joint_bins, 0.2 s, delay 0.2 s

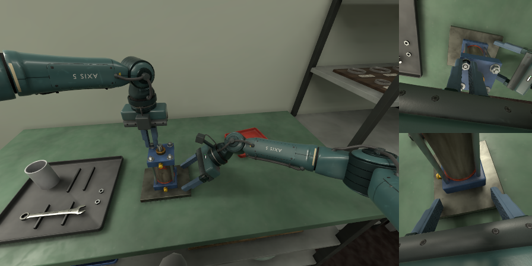R joints 66 35 -86 84 -63 43 -64, 493 -12 29, 0 79 -62, 100 -1 0, 85. L joints 110 18 -114 77 -67 79 51, 522 81 165, -1 1 -100, -4 -100 -1, 13. Torso joints 410. Base. Camera 113 -11 501, 79 -10 -61, -13 -99 0

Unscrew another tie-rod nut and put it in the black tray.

128 128 128 128 128 128 128 197 133 125 119 127 137 124 216 22 128 128 128 128
